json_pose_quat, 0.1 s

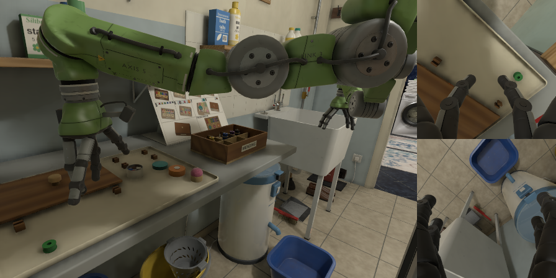R 292 -583 62, 0 0 -100, 68 73 0, 126, tips 18 -74 147, 18 74 147, -18 74 147, -18 -74 147. L 440 530 110, -7 -5 -100, -63 78 0, 126, tips 18 101 130, 18 -103 128, -18 -24 155, -18 26 156. Base. Camera 7 698 331, 63 -71 -31, -74 -67 5
{"right": {"position": [0.292, -0.583, 0.062], "rotation": [0.001, -0.368, -0.930, -0.002], "gripper": 0.126, "thumb": [0.018, -0.074, 0.147], "index": [0.018, 0.074, 0.147], "middle": [-0.018, 0.074, 0.147], "ring": [-0.018, -0.074, 0.147]}, "left": {"position": [0.440, 0.530, 0.110], "rotation": [0.040, 0.334, -0.942, 0.014], "gripper": 0.126, "thumb": [0.018, 0.101, 0.130], "index": [0.018, -0.103, 0.128], "middle": [-0.018, -0.024, 0.155], "ring": [-0.018, 0.026, 0.156]}, "base": [0.000, 0.000, 0.000]}

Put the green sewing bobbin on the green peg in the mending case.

{"left": {"position": [0.427, 0.582, 0.100], "rotation": [0.041, 0.311, -0.949, 0.013]}}
